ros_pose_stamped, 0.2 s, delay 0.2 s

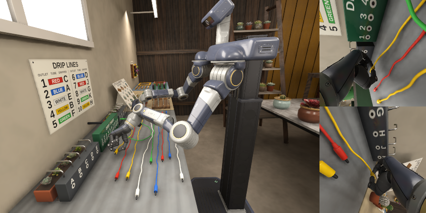R 582 -413 36, 1 -66 -75, 100 3 0, 2, tips 18 35 106, 18 58 108, 7 45 63, -10 43 56, -22 42 51. L 587 217 33, 1 66 -75, -100 3 1, 2, tips 18 -35 106, 18 -58 108, 7 -45 63, -10 -43 56, -22 -42 51. Base. Camera 347 846 458, 3 -95 -30, -100 -2 -4
right_pose: {position: {x: 0.5820, y: -0.4133, z: 0.0356}, orientation: {x: 0.653, y: 0.671, z: -0.246, w: 0.250}}
right_gripper: {position: 0.0020}
right_thumb: {thumb_x: 0.0179, thumb_y: 0.0346, thumb_z: 0.1060}
right_index: {index_x: 0.0183, index_y: 0.0583, index_z: 0.1077}
right_middle: {middle_x: 0.0066, middle_y: 0.0448, middle_z: 0.0629}
right_ring: {ring_x: -0.0101, ring_y: 0.0434, ring_z: 0.0558}
right_little: {little_x: -0.0221, little_y: 0.0417, little_z: 0.0508}
left_pose: {position: {x: 0.5866, y: 0.2167, z: 0.0328}, orientation: {x: -0.651, y: 0.672, z: 0.248, w: 0.250}}
left_gripper: {position: 0.0017}
left_thumb: {thumb_x: 0.0175, thumb_y: -0.0348, thumb_z: 0.1061}
left_index: {index_x: 0.0183, index_y: -0.0584, index_z: 0.1079}
left_middle: {middle_x: 0.0065, middle_y: -0.0446, middle_z: 0.0627}
left_ring: {ring_x: -0.0098, ring_y: -0.0429, ring_z: 0.0559}
left_little: {little_x: -0.0220, little_y: -0.0417, little_z: 0.0509}
base: {forward: 0.0000, left: 0.0000, turn_left: 0.000}

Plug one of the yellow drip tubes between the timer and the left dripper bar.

right_pose: {position: {x: 0.5923, y: -0.3341, z: 0.0699}, orientation: {x: 0.558, y: 0.744, z: -0.240, w: 0.279}}
right_gripper: {position: 0.0000}
right_thumb: {thumb_x: 0.0191, thumb_y: 0.0440, thumb_z: 0.1010}
right_index: {index_x: 0.0205, index_y: 0.0492, index_z: 0.1027}
right_middle: {middle_x: 0.0066, middle_y: 0.0448, middle_z: 0.0623}
right_ring: {ring_x: -0.0102, ring_y: 0.0431, ring_z: 0.0556}
right_little: {little_x: -0.0214, little_y: 0.0412, little_z: 0.0512}
left_pose: {position: {x: 0.5945, y: 0.2409, z: 0.0639}, orientation: {x: -0.550, y: 0.752, z: 0.256, w: 0.257}}
left_gripper: {position: 0.0000}
left_thumb: {thumb_x: 0.0185, thumb_y: -0.0453, thumb_z: 0.1007}
left_index: {index_x: 0.0204, index_y: -0.0479, index_z: 0.1025}
left_middle: {middle_x: 0.0066, middle_y: -0.0444, middle_z: 0.0628}
left_ring: {ring_x: -0.0099, ring_y: -0.0431, ring_z: 0.0557}
left_little: {little_x: -0.0211, little_y: -0.0408, little_z: 0.0511}
